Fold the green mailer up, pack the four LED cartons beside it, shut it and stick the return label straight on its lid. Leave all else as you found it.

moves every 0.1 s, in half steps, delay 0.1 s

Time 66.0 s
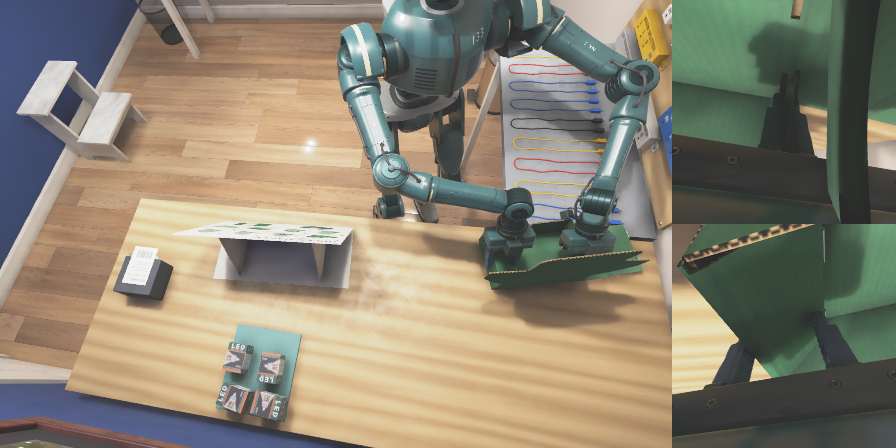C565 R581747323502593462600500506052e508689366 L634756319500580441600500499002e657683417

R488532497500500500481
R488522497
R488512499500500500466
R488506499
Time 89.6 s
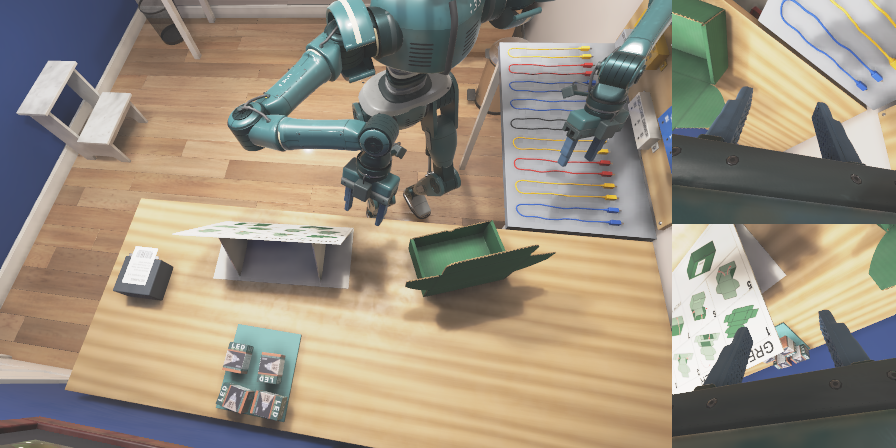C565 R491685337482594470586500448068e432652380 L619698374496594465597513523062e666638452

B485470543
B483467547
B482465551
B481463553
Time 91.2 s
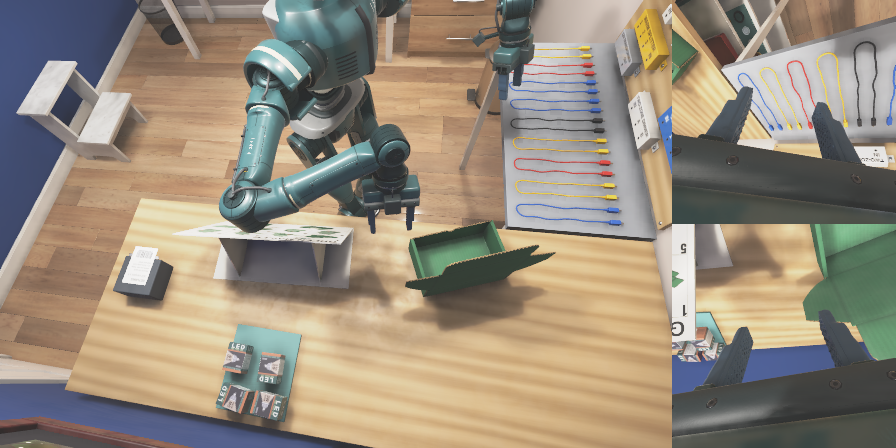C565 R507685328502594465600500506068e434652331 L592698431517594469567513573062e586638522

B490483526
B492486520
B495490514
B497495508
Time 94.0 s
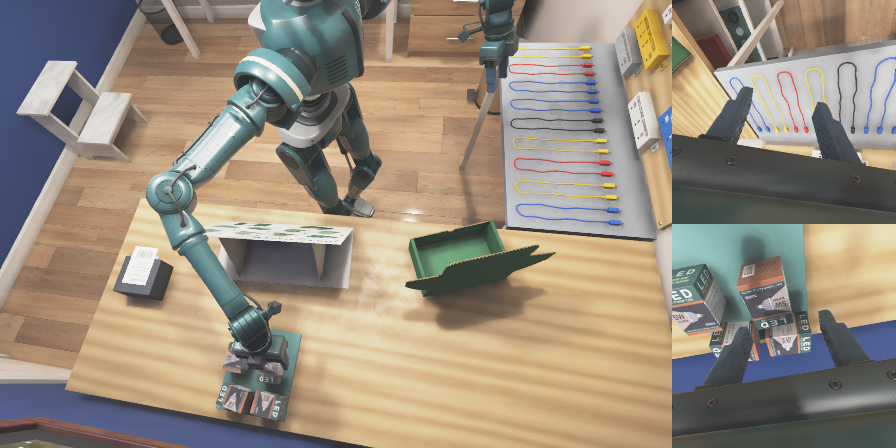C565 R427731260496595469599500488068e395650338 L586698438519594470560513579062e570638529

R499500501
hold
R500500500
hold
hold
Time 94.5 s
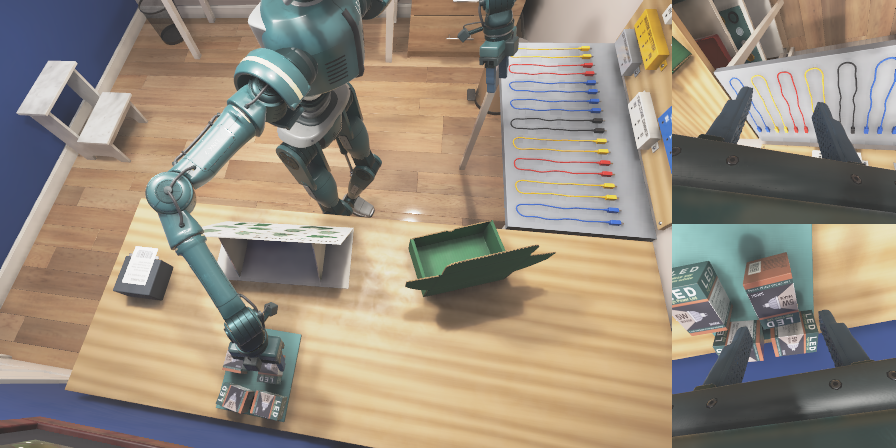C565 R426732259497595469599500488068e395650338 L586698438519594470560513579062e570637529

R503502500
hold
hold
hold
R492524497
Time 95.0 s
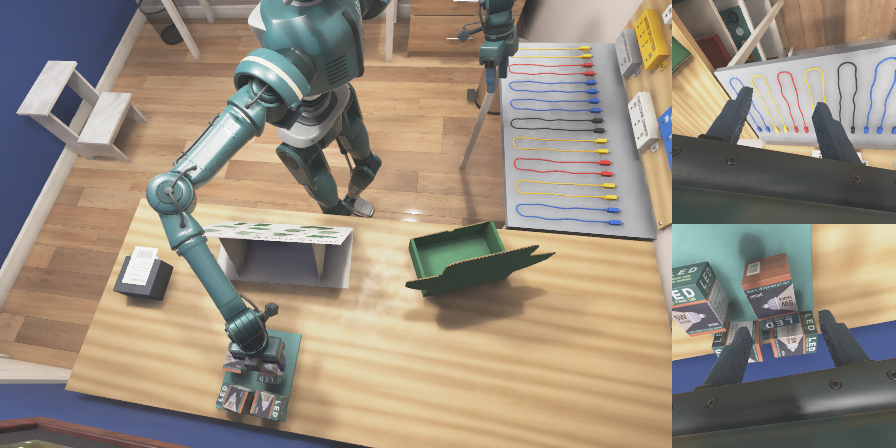C565 R427732259497595469599500488068e395650338 L586698438519594470561513579062e570637529

R485548493
R487556493501498501500
R492552494
R496550496500500500500
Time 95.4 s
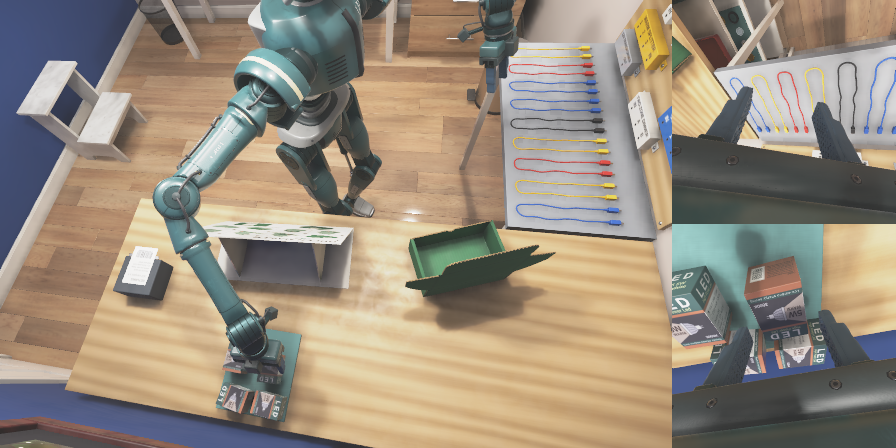C565 R424740258496595469599500489068e398652336 L586698438519594470561513579062e570637529

R497546497
R499528499
R500510500
hold
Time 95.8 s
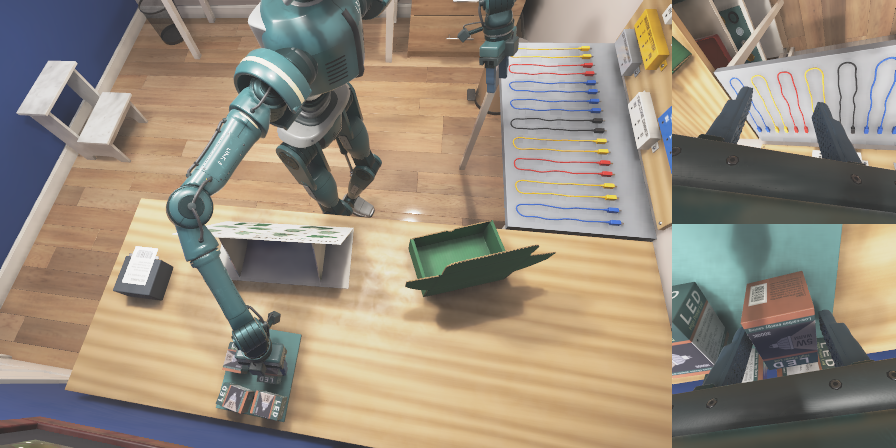C565 R424749258496595469599500489068e403655333 L586698438519594470561513579062e570637529

R500498500500500500477
hold
hold
hold
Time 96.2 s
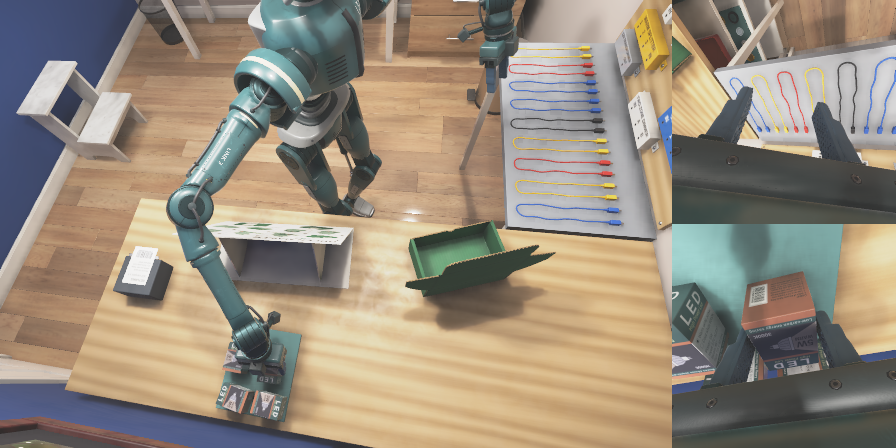C565 R424749258496595469599500489056e403655333 L586698438519594470560513579062e570637529

R500500500
hold
R500500500500500500493
R500500500500500500504
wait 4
R500466503
R503430506
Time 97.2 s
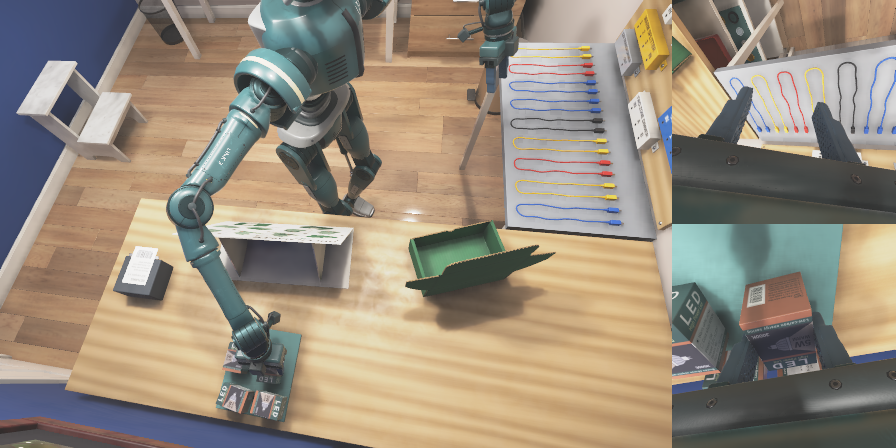C565 R424749258496595469599500489050e403655333 L586698438519594470560513579062e570637529

R508410514
R522408520
R556426521
R594446521
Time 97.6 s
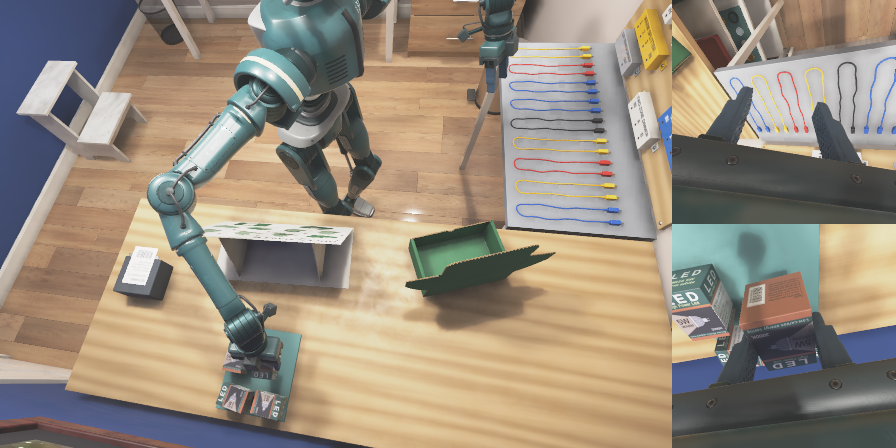C565 R426732260496595469599500489050e395649338 L586698438519594470560513579062e570637529

R614456521
R616456520
R614456521
R614456521
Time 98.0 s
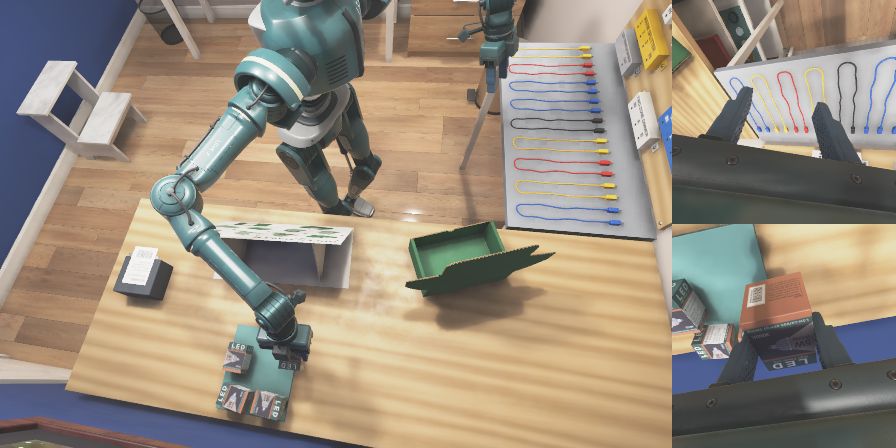C565 R448721265496595469599500488050e399651335 L586698438519594470560513579062e570637529

R614456521
R611460527500498500500
R596470555500494500500
R580480584500490500500
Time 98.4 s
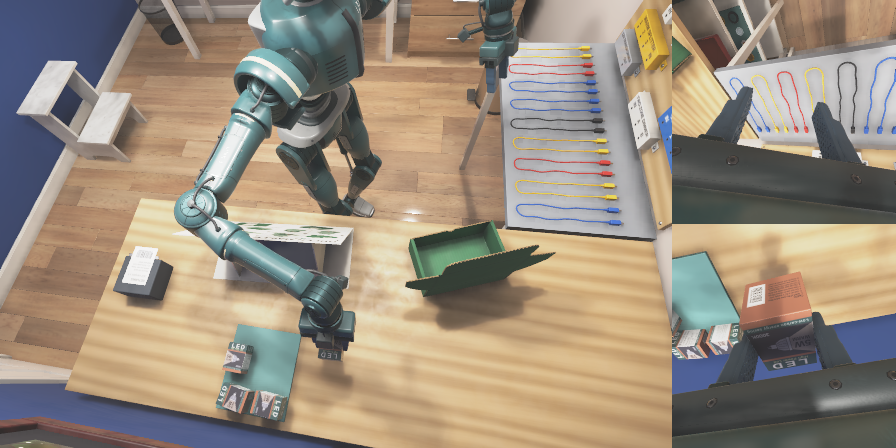C565 R472711270497595469599500488050e412655329 L586698438519594470560513579062e570637529

R570486599500488500500e517496492
R567488602501488501500e524496491
R567490602501490501500
R566496603501490501500
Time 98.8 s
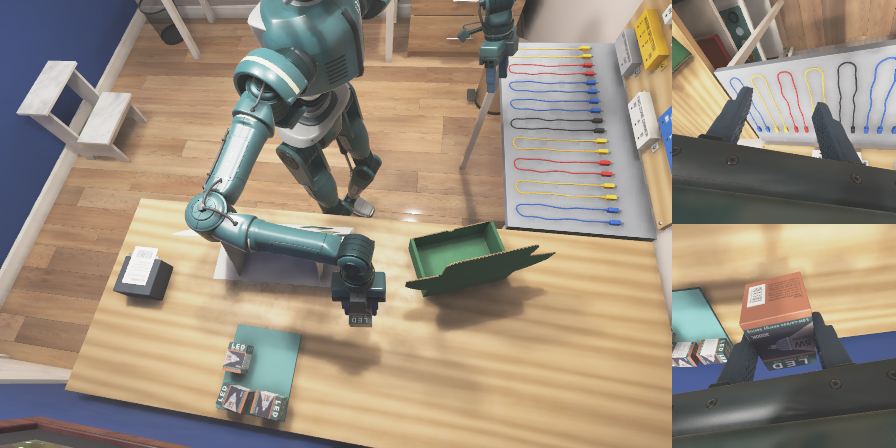C565 R489707290499595469600500496050e417655327 L586698438519594470560513579062e570638529

R563504606501488499500
R558512607501488499500
R557516606500490500500
R561518596501490501500
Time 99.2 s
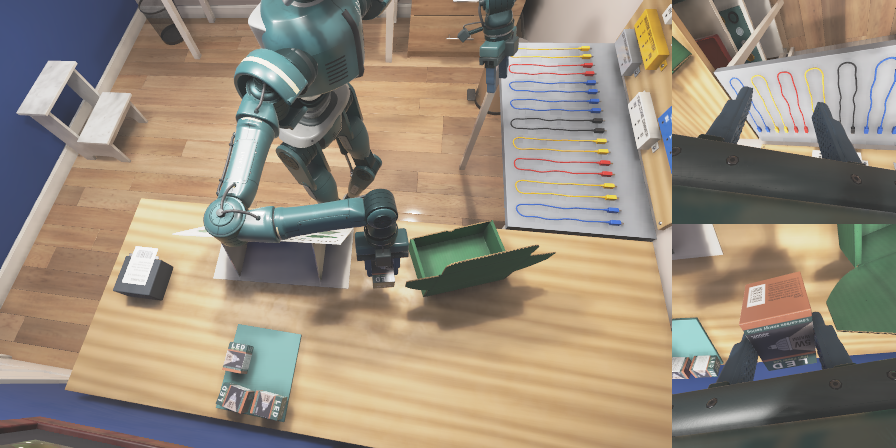C565 R502708312502595469600500504050e426657325 L586698438519594470560513579062e570638529

R582524563501490501500
R601530525501492499500
R610532508501494499500e603516509
R610532505500494500500e601512516
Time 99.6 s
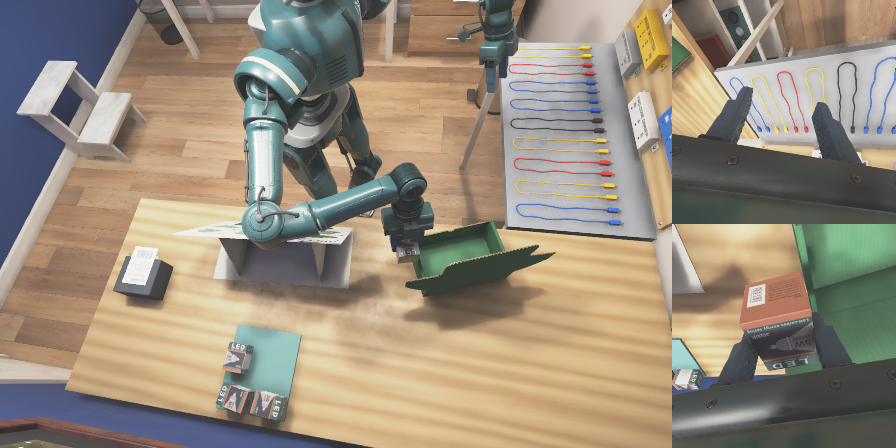C565 R520713327503595470599500511050e445662324 L586698438519594470560513579062e570638529

R612530504499494499500
R612532504500494497500
R612532504500494497500
R610534502499494499500
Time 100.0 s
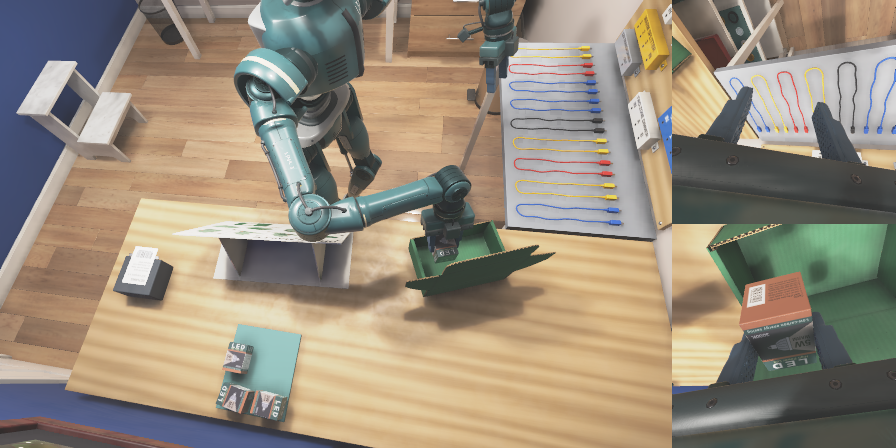C565 R543720328504595470599501515050e467665329 L586698438519594470560513579062e570637529

R602534494
R585538482
R551556476500498497500
R520574475
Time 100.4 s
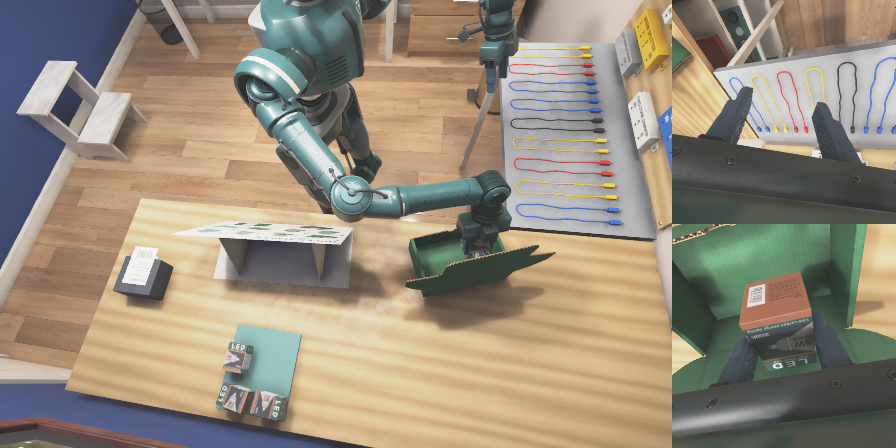C565 R565728328504595470599501517050e487668341 L586698438519594470560513579062e570637529

R503576477
R502572482
R502562484
R502550487499500499500
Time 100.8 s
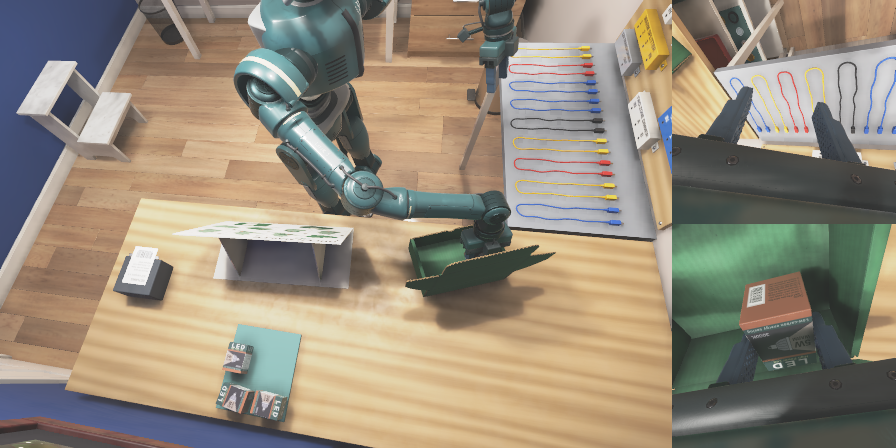C565 R567743324505595470598500518050e491675347 L586698438519594470561513579062e570637529

R500530492
hold
hold
hold
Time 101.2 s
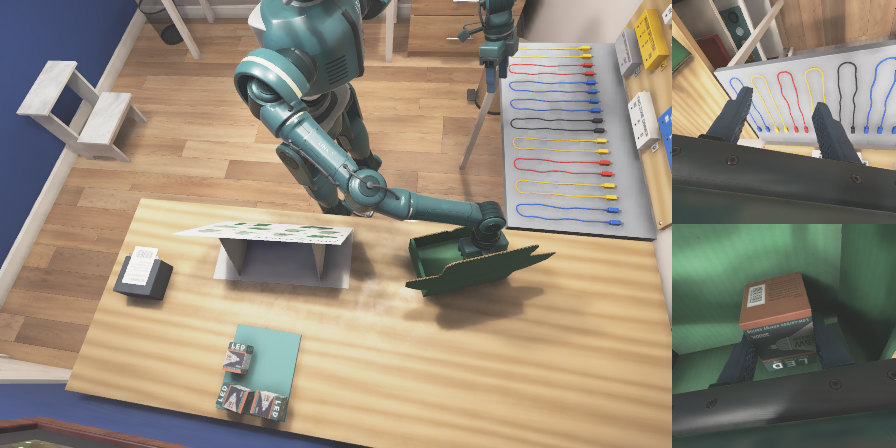C565 R567750322506595470598500518050e493678350 L586698438519594470561513579062e570637529

R500500500500500500510
hold
hold
hold
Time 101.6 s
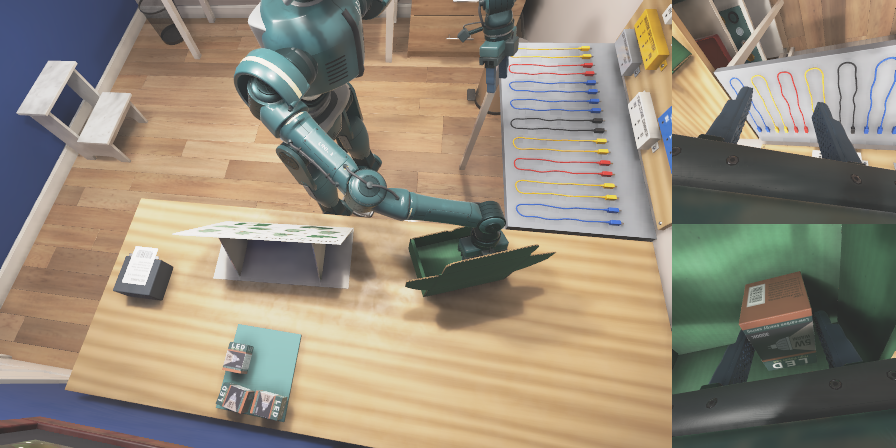C565 R567750322506595470598500518060e493678350 L586698438519594470560513579062e570638529

R500492500
R500458506
R498420513
R495400521
R485400528501500501508
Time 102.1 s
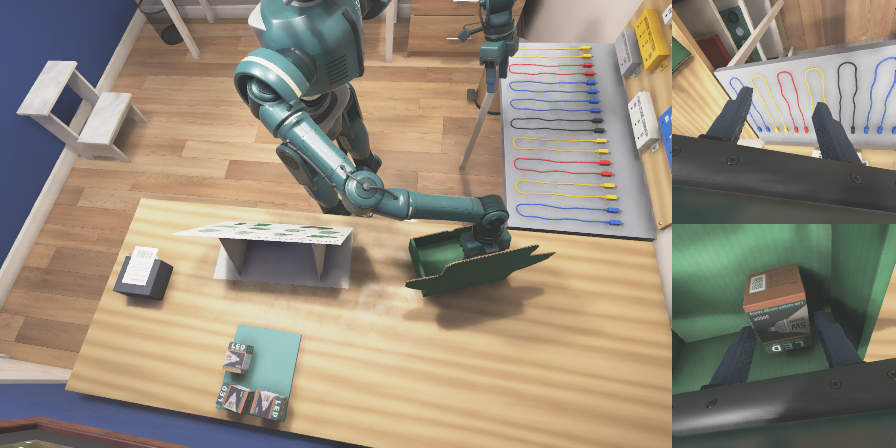C565 R568742323506595470598500518060e491674346 L586698438519594470560513579062e570638529

R449422521501502501500
R408444508500504503500
R383460499500506503500
R376464497501506501500
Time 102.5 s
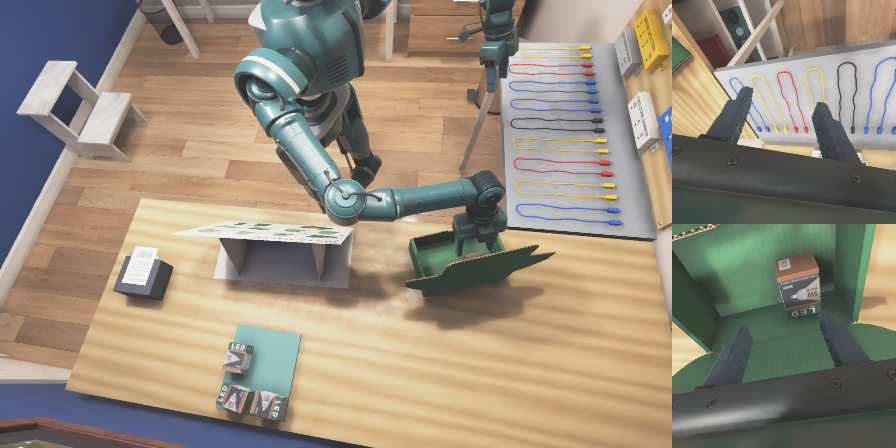C565 R557724327506595469599500517068e479666335 L586698438519594470560513579062e570638529

R376466497501506501500
R376464497501506501500
R377464496501506501500
R379466492501508501500
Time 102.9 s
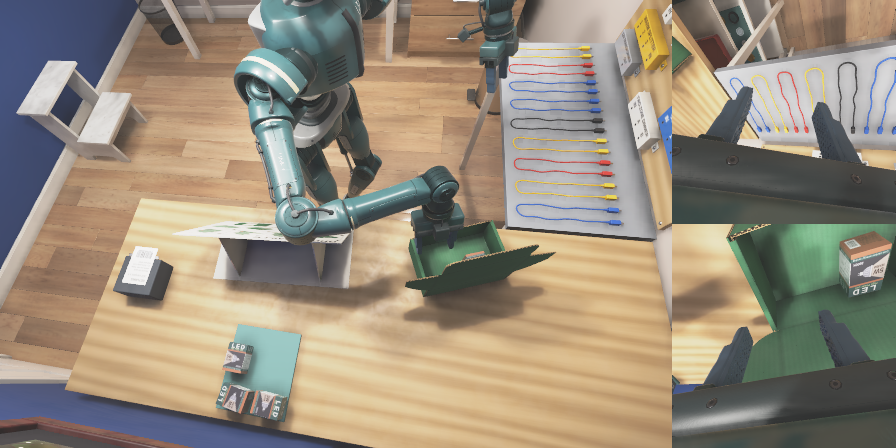C565 R531716327505595469599499513068e455662326 L586698438519594470561513579062e570638529

R390470472500508503500
R405476447500508503500
R424480418501510501500
R436484398501512501500
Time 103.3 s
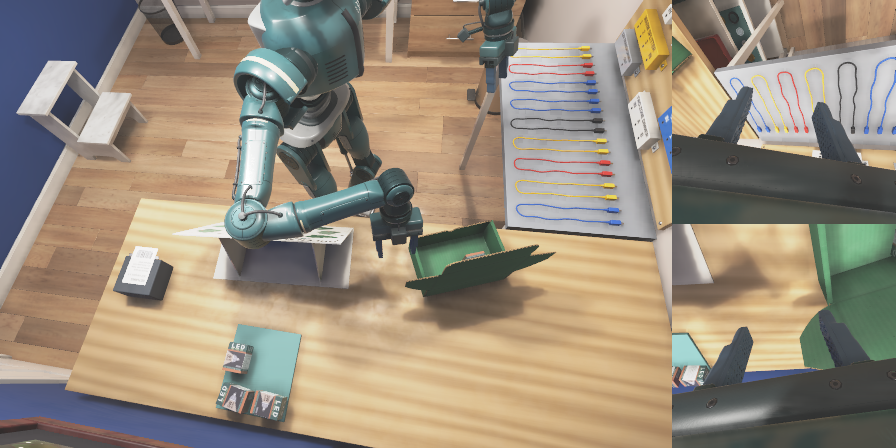C565 R508710320503595469600500508068e432658324 L586698438519594470561513579062e570638529

R439490390501512501500
R437496391500514500500
R433504395500514500500
R430510395500514500500
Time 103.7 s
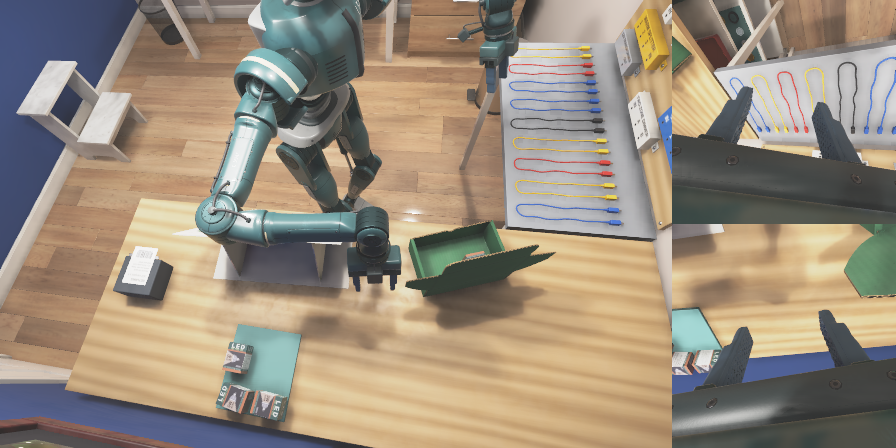C565 R494707298500595470600500499068e420656326 L586698438519594470561513579062e570638529

R430512395497516500500
R427514401497516500500
R414518427500512500500
R399522455500506500500
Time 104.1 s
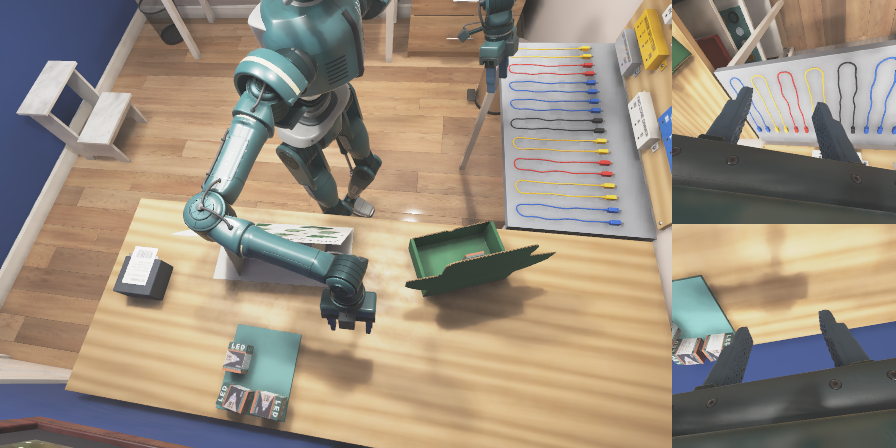C565 R479710276496595470599500487068e414655328 L586698438519594470561513579062e570638529

R386526479497504500500
R379528492
R378530497500502500500
R380530496
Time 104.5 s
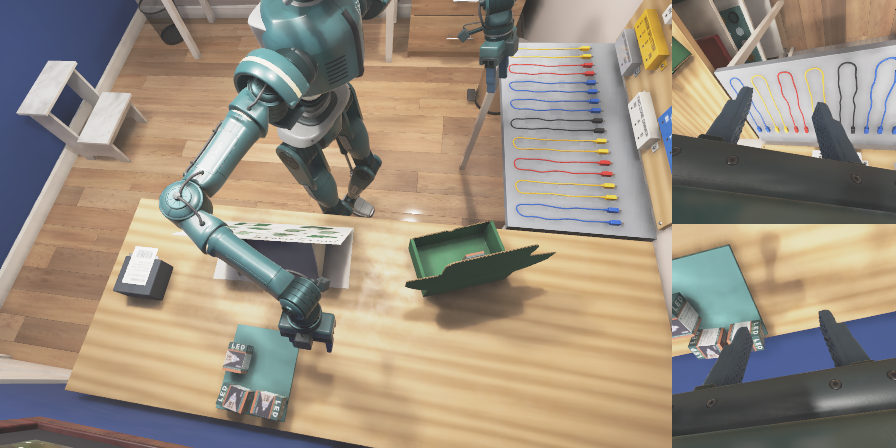C565 R455715269495595469599500484068e401652334 L586698438519594470561513579062e570638529

R378530494500502500500e445484541
R377528496500504500500
R378530497
R377532496500502500500
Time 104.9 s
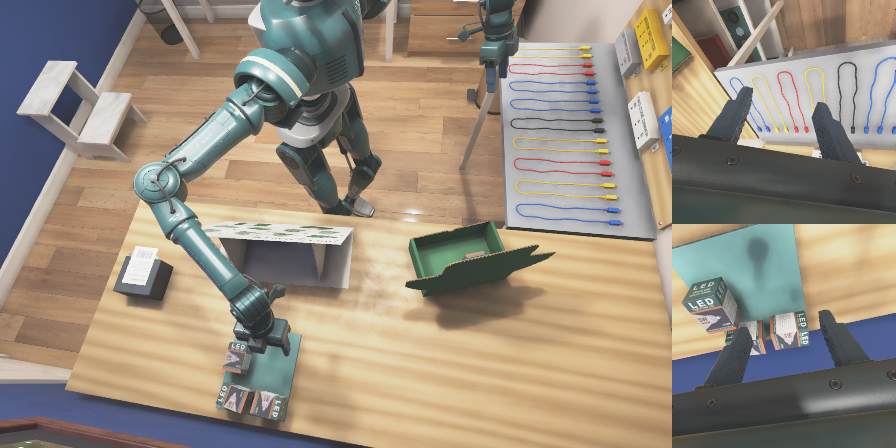C565 R428721268495595469598500483068e389647343 L586698438519594470561513579062e570637529

R387540495
R401546495
R439532497
R477510499
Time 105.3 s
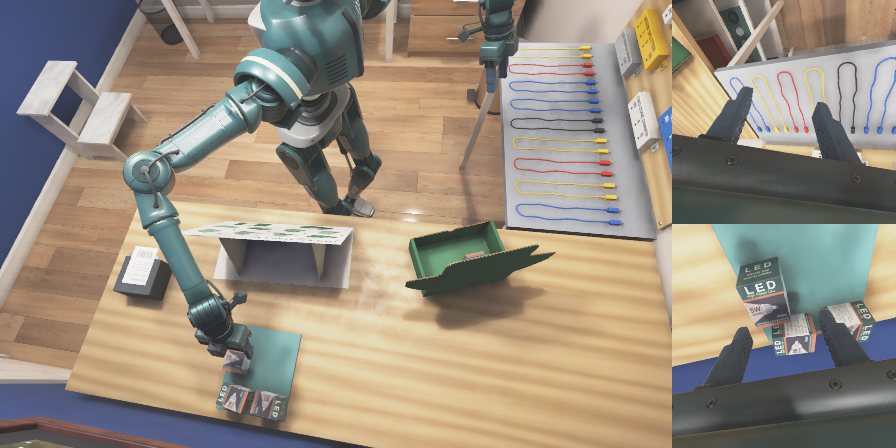C565 R404730267494595470598500482068e384645348 L586698438519594470561513579062e570637529

hold
hold
hold
hold
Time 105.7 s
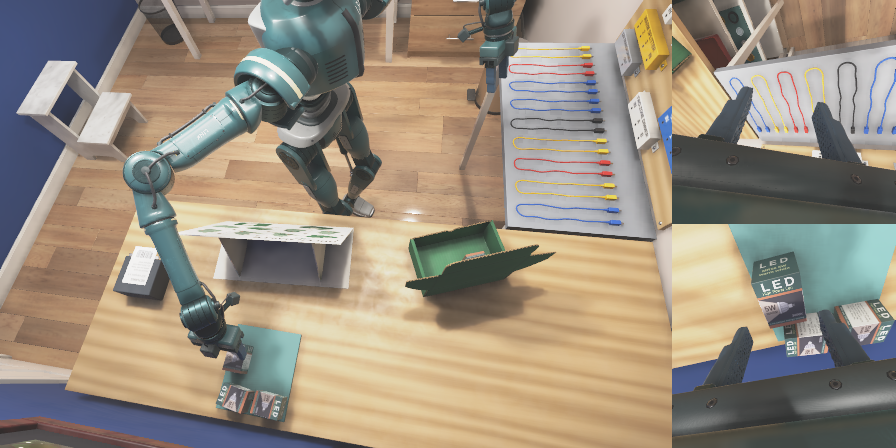C565 R401731267494595470598500482068e384645348 L586698438519594470560513579062e570637529

R502526496500502500500
R502552493500504500500
R499560493500504500500
R497554494
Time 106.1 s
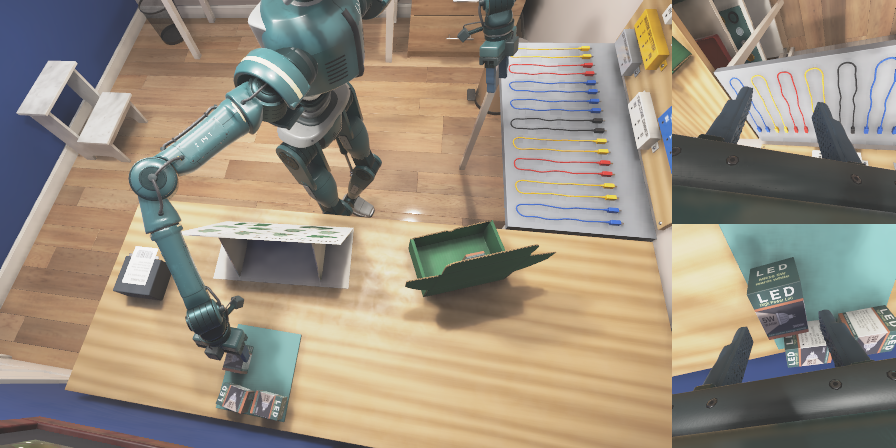C565 R401738266494595470598500480068e386647346 L586698438519594470561513579062e570637529

R499550496500502500500
R500548497
R501530499
R500510500
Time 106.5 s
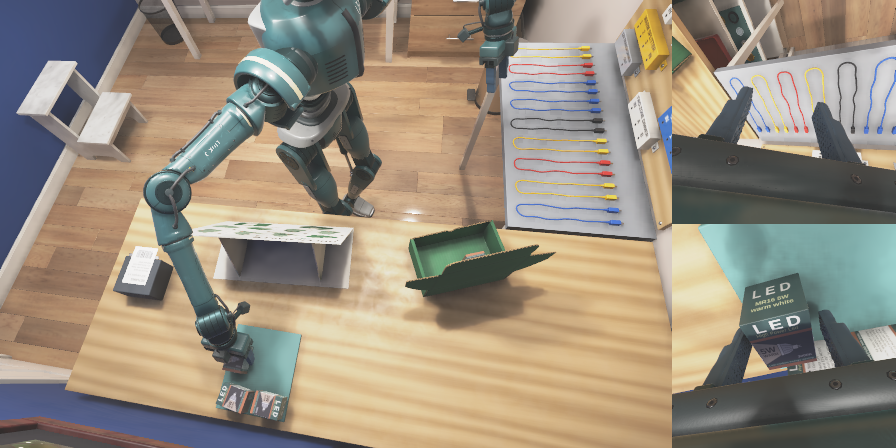C565 R401749265493595470598500479068e392650340 L586698438519594470561513579062e570637529

hold
R499498501500500500477
hold
hold
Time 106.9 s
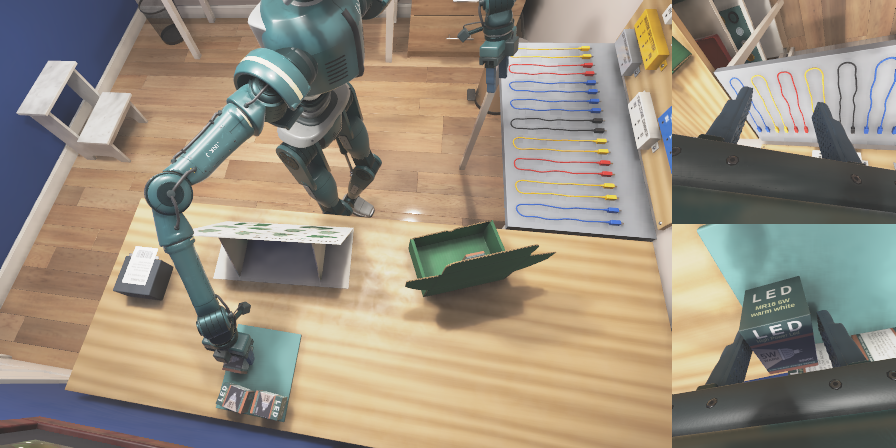C565 R401749265493595470598500479060e392650340 L586698438519594470560513579062e570637529

hold
hold
hold
R500500500500500500493
R500500500500500500504
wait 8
R500464503e477492519
R503428506e460484536
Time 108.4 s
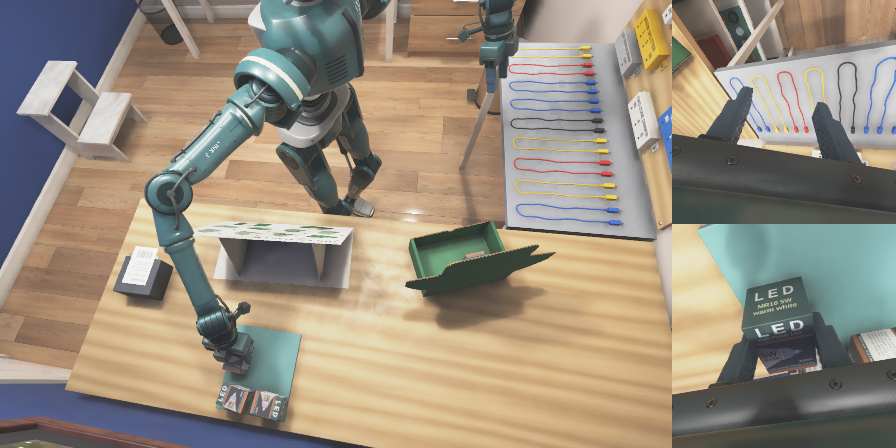C565 R401749265494595470598500479050e392650340 L586698438519594470561513579062e570637529

R510410513
R524412516
R561432511500498500500
R599454505
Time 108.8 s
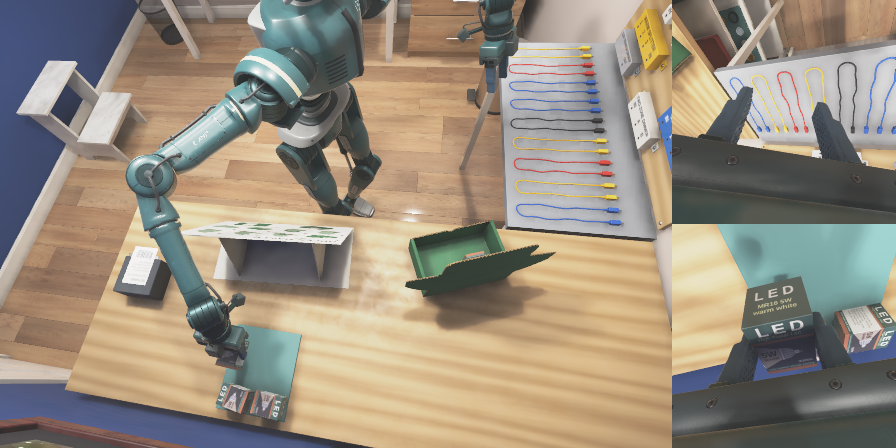C565 R403732268493595470598500479050e384646348 L586698438519594470560513579062e570637529

R622468503500498500500
R622470503500498500500
R620468501500496500500
R619466503
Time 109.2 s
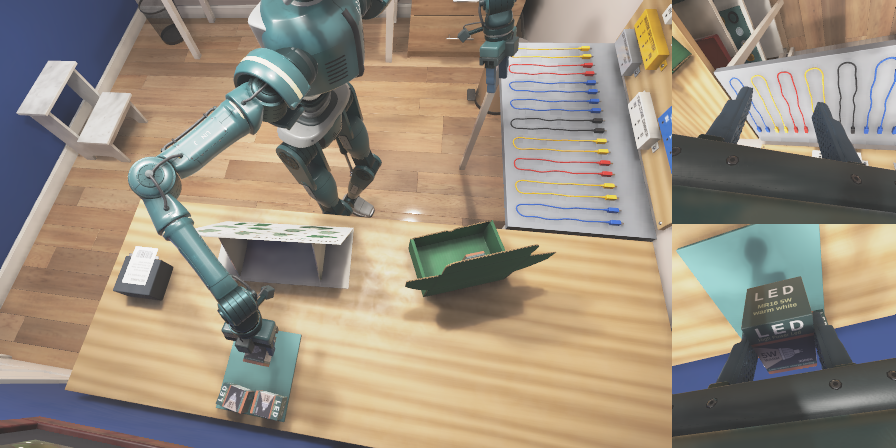C565 R427723269494595469598500480050e388646344 L586698438519594470560513579062e570637529

R622468503
R622468503500498500500
R620468501
R617468504500496500500
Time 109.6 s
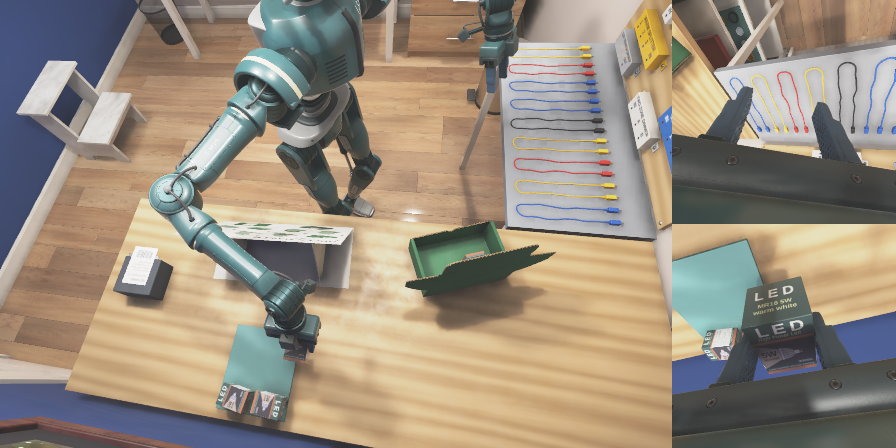C565 R453716269494595470598500482050e400651335 L586698438519594470560513579062e570637529

R610470519500494500500
R601474542500492500500
R586480570500490500500
R576486591500486500500e521498491
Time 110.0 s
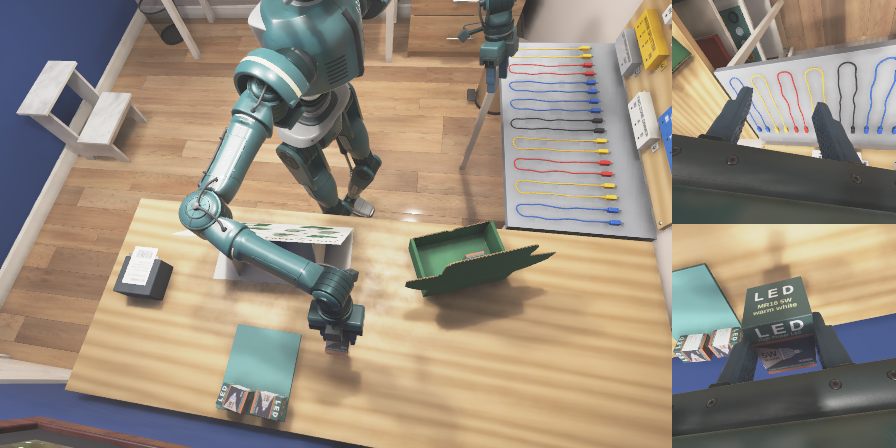C565 R477710274496595470599500485050e413655328 L586698438519594470560513579062e570637529

R571488601500484500500
R568488603500484500500
R566496603501484499500
R561504605503486500500
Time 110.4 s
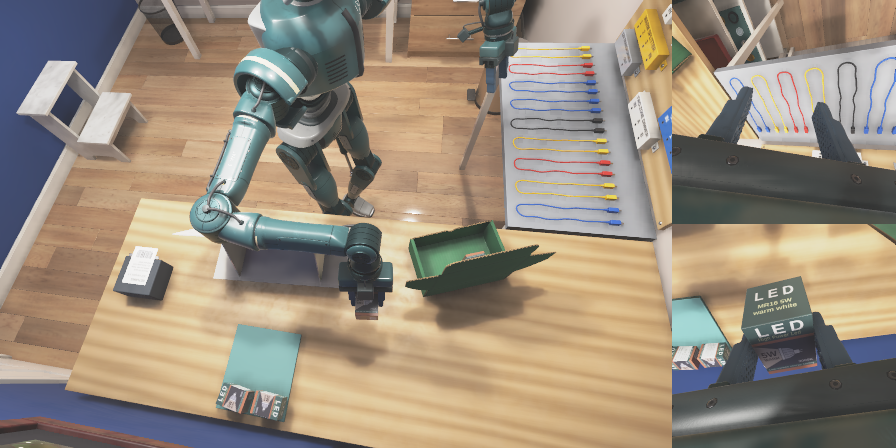C565 R493707295499595469600500496050e419656326 L586698438519594470560513579062e570637529

R558512607501488501500
R560516603500490500500
R569524584500490500500e575512492
R579532557500490500500
